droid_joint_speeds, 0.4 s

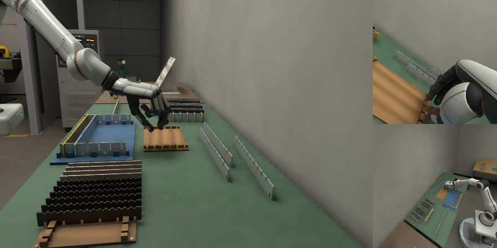R joints 44 35 94 81 33 -118, 687 -412 88, 32 -4 -95, 93 -16 32, 12, tips 21 50 176, 34 83 178, 9 84 178, -14 57 93, -30 56 84. Torso joints 524. Base. Camera 476 -1306 344, 33 91 -26, 94 -34 2

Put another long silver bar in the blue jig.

[-0.04, 0.58, -0.85, 0.03, -0.01, 0.14, 0.91, 0.000, 0.000, 0.000, 0.000, 0.000, 0.000, 0.000, 0.000, 0.000, 0.000, 0.000, 0.000, 0.000, 0.000, 0.000, 0.000, 0.000, 0.000, 0.000]
